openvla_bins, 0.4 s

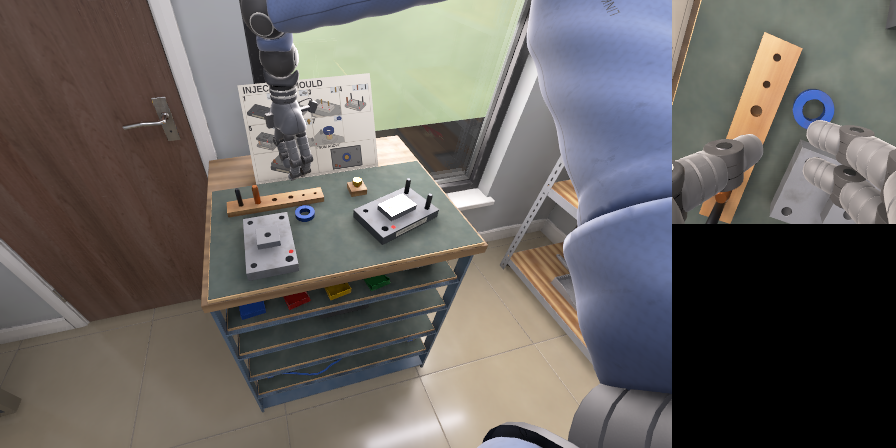R -115 -151 828, 1 73 69, 55 57 -61, 31, tips 0 -27 177, 15 26 178, -15 26 178. Camera 618, 0 -72 -69

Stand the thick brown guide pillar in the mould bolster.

59 134 141 128 128 128 52 128 128 128 128 128 128 128 128 128
